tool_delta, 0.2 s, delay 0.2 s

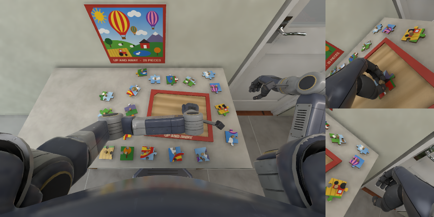R 432 501 345, 0 100 0, 0 0 100, 27, tips 15 26 124, 21 68 126, 4 68 125, -12 69 122, -28 70 109. L 144 607 267, 2 100 1, -21 1 -98, 6, tips 15 -36 124, 24 -57 125, 6 -56 125, -10 -41 61, -22 -40 55. Base. Head 0 62. Camera 636, 0 88 47, 100 0 0

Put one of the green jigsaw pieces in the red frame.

R500500500500500500499t500500500i500500500m500500500r500500500l500501500 L500500491500500500512t500507500i500492500m500492500r500501501l500500501 B500500500
